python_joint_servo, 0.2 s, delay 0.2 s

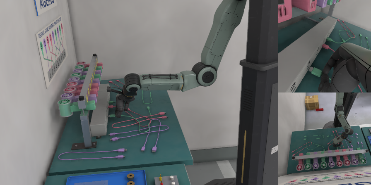R joints -69 15 82 -36 -85 102, 400 478 19, 11 29 -95, 89 -46 -4, 0, tips 22 46 129, 25 63 131, 8 54 76, -14 51 68. Torso joints 699. Base. Camera -868 1088 713, 80 -47 -38, -53 -84 -7
arm.servo_j([-1.196, 0.265, 1.431, -0.636, -1.488, 1.775])
arm.gripper.move(0.000)
arm.move_thumb(0.022, 0.046, 0.129)
arm.move_index(0.025, 0.063, 0.131)
arm.move_middle(0.008, 0.054, 0.076)
arm.move_ring(-0.014, 0.051, 0.068)
torso.move(0.699)
base.move(0.000, 0.000, 0.000)

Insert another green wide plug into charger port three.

arm.servo_j([-1.196, 0.290, 1.394, -0.639, -1.477, 1.783])
arm.move_thumb(0.022, 0.051, 0.126)
arm.move_index(0.026, 0.058, 0.128)
arm.move_middle(0.008, 0.054, 0.077)
arm.move_ring(-0.014, 0.052, 0.068)
